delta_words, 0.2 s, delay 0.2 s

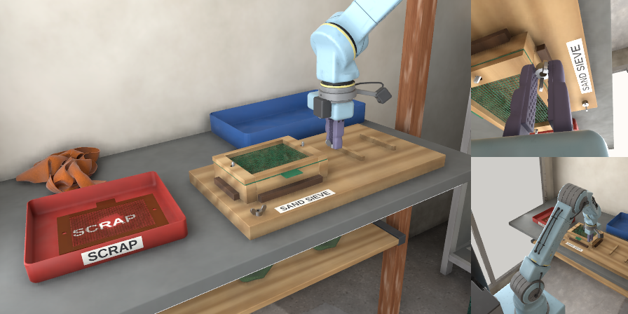R 178 309 753, 0 100 0, 36 -1 -93, 12. Camera 1230, -3 40 92, 100 7 0

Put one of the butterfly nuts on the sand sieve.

R left 42 down 1 away 65 tipaway 0 close 12
